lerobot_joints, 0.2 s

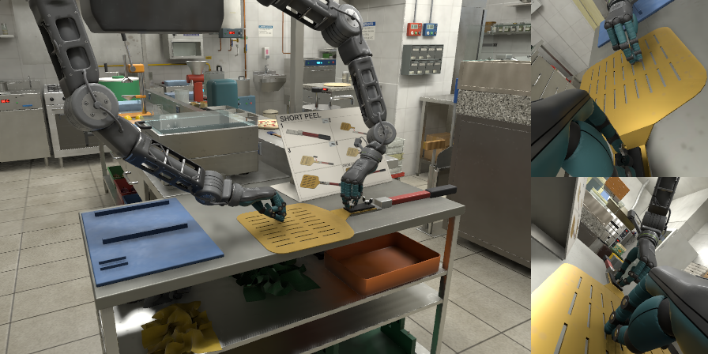R joints 12 -3 -96 51 61 20 -46, 184 246 13, 25 48 -84, 18 83 52, 0, tips 15 50 122, 25 52 126, 6 54 126, -10 42 59. L joints 19 70 -81 70 -29 42 43, 251 468 34, 0 -1 -100, -15 99 -1, 10, tips 16 -29 124, 15 -64 125, 6 -44 74, -10 -40 66. Torso joints 668. Base. Camera 1094 -365 484, -81 51 -30, 53 85 -1
{"right_j1.pos": 12.5, "right_j2.pos": -2.6, "right_j3.pos": -95.9, "right_j4.pos": 51.4, "right_j5.pos": 61.5, "right_j6.pos": 20.4, "right_j7.pos": -45.6, "right_grip.pos": 0, "right_thumb_x.pos": 15.0, "right_thumb_y.pos": 50.2, "right_thumb_z.pos": 121.8, "right_index_x.pos": 24.9, "right_index_y.pos": 52.4, "right_index_z.pos": 126.3, "right_middle_x.pos": 6.2, "right_middle_y.pos": 53.6, "right_middle_z.pos": 126.5, "right_ring_x.pos": -9.9, "right_ring_y.pos": 41.9, "right_ring_z.pos": 59.2, "left_j1.pos": 18.9, "left_j2.pos": 70.0, "left_j3.pos": -80.9, "left_j4.pos": 70.0, "left_j5.pos": -28.5, "left_j6.pos": 41.8, "left_j7.pos": 43.3, "left_grip.pos": 10, "left_thumb_x.pos": 15.7, "left_thumb_y.pos": -29.0, "left_thumb_z.pos": 124.3, "left_index_x.pos": 15.3, "left_index_y.pos": -63.8, "left_index_z.pos": 125.1, "left_middle_x.pos": 6.2, "left_middle_y.pos": -43.6, "left_middle_z.pos": 74.1, "left_ring_x.pos": -9.9, "left_ring_y.pos": -40.3, "left_ring_z.pos": 65.8, "t1.pos": 668.5, "forward.pos": 0.0, "left.pos": 0.0, "turn_left.pos": 0.0}

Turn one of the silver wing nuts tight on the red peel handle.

{"right_j1.pos": 12.4, "right_j2.pos": -3.0, "right_j3.pos": -96.3, "right_j4.pos": 50.2, "right_j5.pos": 61.4, "right_j6.pos": 20.5, "right_j7.pos": -45.2, "right_grip.pos": 0, "right_thumb_x.pos": 15.6, "right_thumb_y.pos": 48.6, "right_thumb_z.pos": 122.0, "right_index_x.pos": 22.8, "right_index_y.pos": 46.1, "right_index_z.pos": 124.1, "right_middle_x.pos": 6.0, "right_middle_y.pos": 47.8, "right_middle_z.pos": 123.9, "right_ring_x.pos": -9.9, "right_ring_y.pos": 41.9, "right_ring_z.pos": 58.7, "left_j1.pos": 31.3, "left_j2.pos": 65.1, "left_j3.pos": -90.2, "left_j4.pos": 65.2, "left_j5.pos": -48.2, "left_j6.pos": 55.9, "left_j7.pos": 35.9, "left_grip.pos": 9, "left_thumb_x.pos": 13.9, "left_thumb_y.pos": -30.2, "left_thumb_z.pos": 124.2, "left_index_x.pos": 15.2, "left_index_y.pos": -63.1, "left_index_z.pos": 125.5, "left_middle_x.pos": 6.1, "left_middle_y.pos": -43.7, "left_middle_z.pos": 73.2, "left_ring_x.pos": -9.9, "left_ring_y.pos": -40.0, "left_ring_z.pos": 65.1, "t1.pos": 667.5, "forward.pos": 0.0, "left.pos": 0.0, "turn_left.pos": 0.0}
